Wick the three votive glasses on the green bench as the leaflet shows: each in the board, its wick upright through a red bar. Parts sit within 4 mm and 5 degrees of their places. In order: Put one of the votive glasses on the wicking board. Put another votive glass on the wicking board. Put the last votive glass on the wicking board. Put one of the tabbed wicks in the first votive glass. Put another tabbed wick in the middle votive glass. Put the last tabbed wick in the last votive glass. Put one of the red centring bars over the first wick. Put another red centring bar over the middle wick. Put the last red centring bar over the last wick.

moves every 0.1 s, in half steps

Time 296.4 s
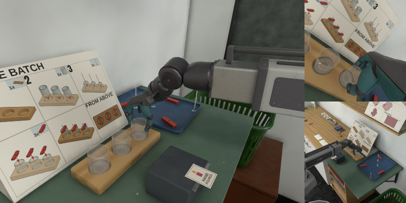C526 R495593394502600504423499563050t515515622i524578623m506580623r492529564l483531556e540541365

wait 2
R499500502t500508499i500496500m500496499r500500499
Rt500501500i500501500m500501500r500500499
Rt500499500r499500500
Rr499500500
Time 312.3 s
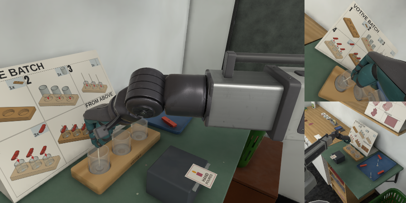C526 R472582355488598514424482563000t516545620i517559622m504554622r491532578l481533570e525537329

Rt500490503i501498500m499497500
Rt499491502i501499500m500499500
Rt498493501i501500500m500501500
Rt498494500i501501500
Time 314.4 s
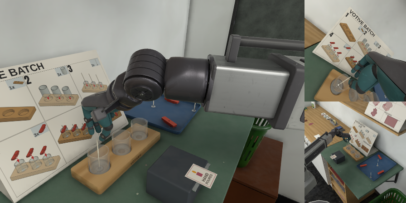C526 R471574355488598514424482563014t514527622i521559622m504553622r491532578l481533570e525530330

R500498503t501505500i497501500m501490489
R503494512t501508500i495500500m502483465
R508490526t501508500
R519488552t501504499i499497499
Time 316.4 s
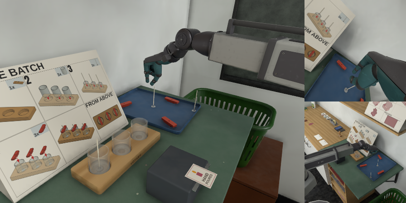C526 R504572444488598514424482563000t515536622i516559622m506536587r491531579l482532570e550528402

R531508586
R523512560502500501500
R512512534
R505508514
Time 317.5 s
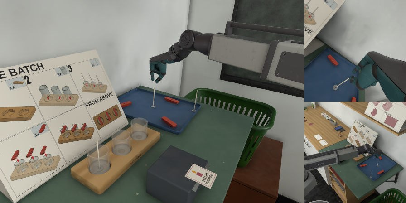C526 R509574456487598514424481562000t515536622i516559622m506536587r491531579l482532570e554531415

hold
R498500499
hold
Rt499492500m500496502
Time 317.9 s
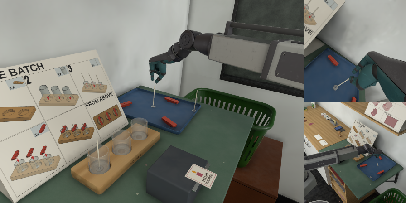C526 R509574456487598514424481562000t515536622i516559622m506536587r491531579l482532570e554531414

Rt499490500m500501507
Rm500503508
Rm500504509
Rm499503507
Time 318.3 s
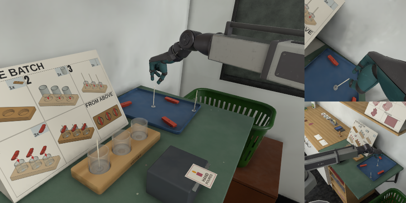C526 R509574456487598514424481562007t514527622i516559622m506538597r491531579l482532570e554531414

Rm499502506
Rm500502506
Rm500502506
Rm500502505
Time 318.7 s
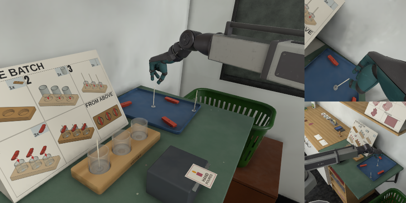C526 R509574456487598514424481562008t514527622i516559622m505541605r491531579l482532570e554531414

Rm500503505
Rm500503505
Rm499503505
Rm500503505
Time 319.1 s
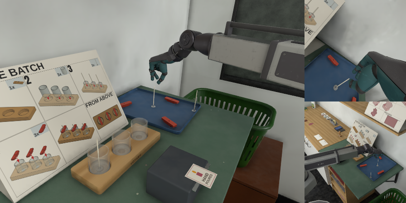C526 R509574456487598514424481562010t514527622i516559622m505544611r491531579l482532570e554531414

Rm500503505
Rm500503505
Rm499504505
Rm499505505
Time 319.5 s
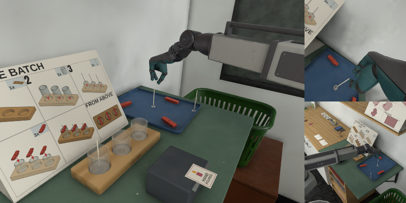C526 R509574456487598514424481562012t514527622i516559622m505548617r491531579l482532570e554531414

Rm499505504
Rm500504504
hold
hold
R497508500m500501500
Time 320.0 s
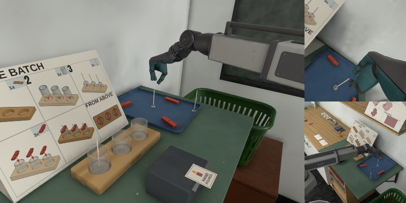C526 R509574456487598514424481562014t514527622i516559622m504553622r491531579l482532570e554531414

R496516502
R495526504
R496534502
R497536500
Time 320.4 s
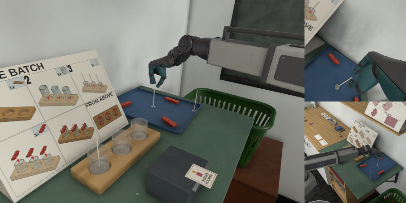C526 R508580456487598514424481562015t514527622i516559622m504553622r491531579l482532570e553535415

R500530500
R501522498
R502514497
hold
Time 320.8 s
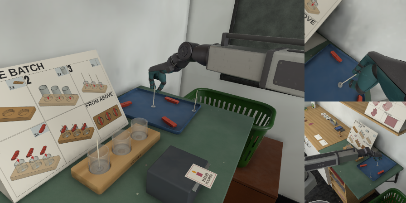C526 R509585456487598514424481562015t514527622i516559622m504553622r491531579l482532570e553539415

hold
R498500499
hold
Rt501506500
Rt501507500
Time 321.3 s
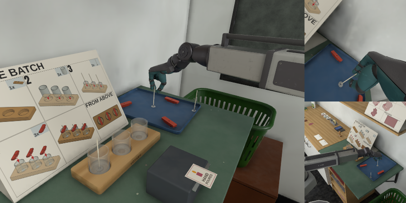C526 R509585456487598514424481562012t514529622i516559622m504553622r491531579l482532570e554539414

Rt501508499
Rt501508499
Rt501508498
Rt501508498
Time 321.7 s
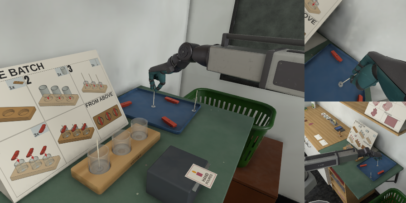C526 R509585456487598514424481562002t516539621i516559622m504553622r491531579l482532570e554539414

Rt501508498
Rt501507499
hold
Rt500503499
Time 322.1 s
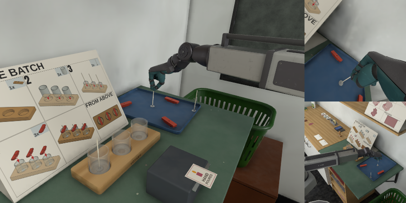C526 R509585456487598514424481562000t517546620i516559622m504554622r491531579l482532570e554539414

Rt500504498
Rt500505498
Rt500506498m500499500
R500498500m500498500
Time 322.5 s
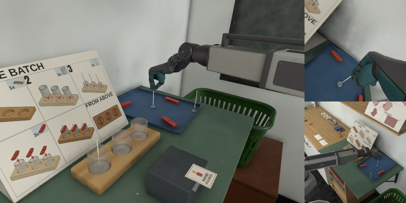C526 R509585456487598514424481562000t517549618i516560622m504554622r491531579l482532570e554539414

R500488500t500503499
R497472500t499500500
R497446500
R498426499
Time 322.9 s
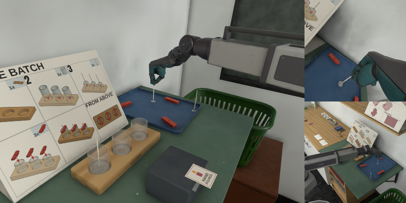C526 R509576456487598514424481562000t517549619i516560622m504553622r491531579l482532570e554534414

R498418493
R493426482
R485452456
R476478429
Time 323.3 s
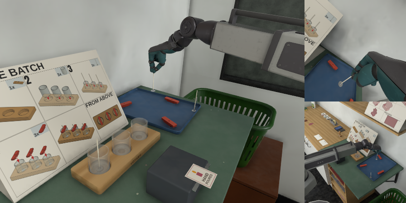C526 R507563449487598514424481562000t517549619i516559622m504553622r491531579l482532570e553522410

R467494407
R466500396
R464500392
R464500392
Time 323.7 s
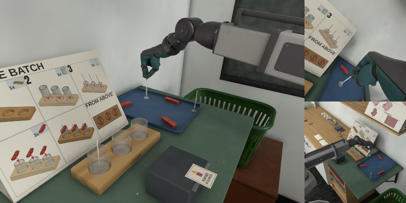C526 R500563427487598515424481562000t517549619i516559622m504553622r491531579l482532570e549521391

R464502392
R465502393
R465500393
R465500393
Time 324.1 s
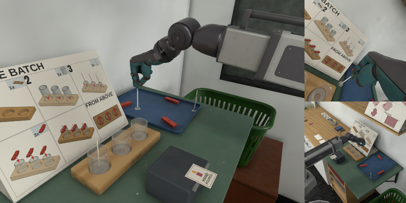C526 R493563404488598515424481563000t517549619i516559622m504553622r491531579l482532570e544521371

R464502395
R464502395
R466500399
R469500409
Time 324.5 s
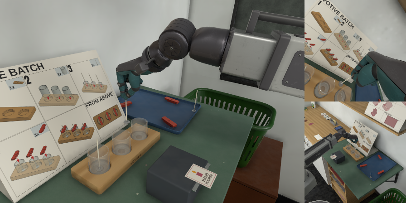C526 R486563381487598515424481562000t517549619i516559622m504553622r491531579l482532570e539521352

R477506435
R486510462
R494508485
hold
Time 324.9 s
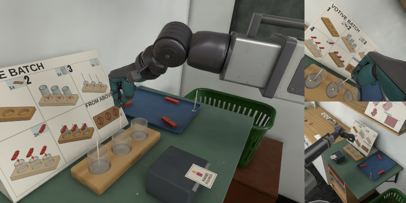C526 R483564374488598514424481562000t517549619i516559622m504553622r491531579l482532570e536522344

R499500502
hold
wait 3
R499502504
hold
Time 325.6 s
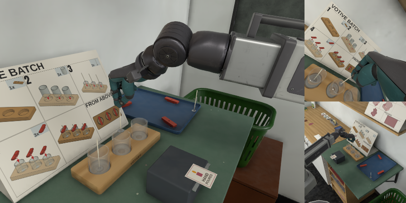C526 R483564374487598514424481562000t517549619i516559622m504553622r491531579l482532570e536522345

hold
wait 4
R500510500
R500522500
R500536500
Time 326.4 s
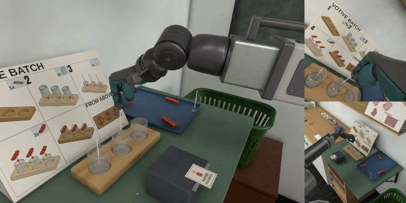C526 R483566374487598514424481562000t517549619i516559622m504553622r491531579l482532570e537524345

R501548498500500503500
R501552498
R503550500500500503500
R502540501502500501500
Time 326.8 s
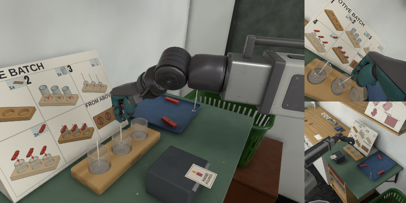C526 R484577374486598515424480562000t517549619i516559622m504553622r491531579l482532570e538533344

R500530500
R497520500
R499516502
hold
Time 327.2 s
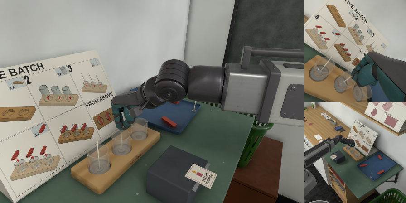C526 R484582374486598515424479562000t517549619i516559622m504553622r491531579l482532570e538537344

hold
hold
Rt499492502i501499500m500502500
Rt499491503
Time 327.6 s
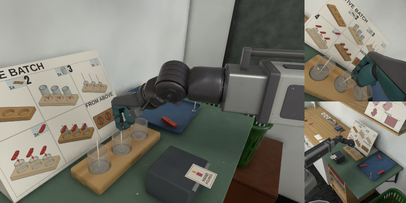C526 R484582374486598515424479562000t517547619i517559622m504553622r491531579l482532570e538537344

Rt500489503m501503500
Rt499491502i501499500m501502500
Rt499493501m501500500
Rt498493500i501499500m500498500
